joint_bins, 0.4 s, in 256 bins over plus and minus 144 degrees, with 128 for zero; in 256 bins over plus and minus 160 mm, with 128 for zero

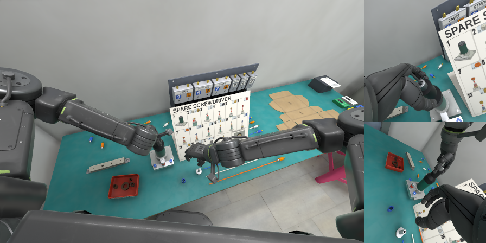R joints 83 40 -118 132 30 -45 57, 343 -27 165, 0 0 -100, 50 87 0, 31, tips 13 18 105, 20 61 105, 5 61 105, -8 34 56, -18 33 50. L joints 96 40 -128 134 33 -80 147, 421 135 191, 10 -24 -97, -84 -53 4, 47, tips 12 -10 104, 20 -69 105, 6 -70 106, -8 -34 56, -18 -33 50. Torso joints 788. Base. Head 4 52. Camera 129 7 701, 61 5 -79, 8 -100 0

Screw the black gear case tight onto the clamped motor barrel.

128 128 128 128 128 128 128 97 128 128 128 128 128 128 128 128 128 128 128 128 128 128 128 134 122 122 127 133 128 138 145 128 128 128 128 128 128 128 129 127 128 128 128 128 128 128 128 128 128 128 128 128
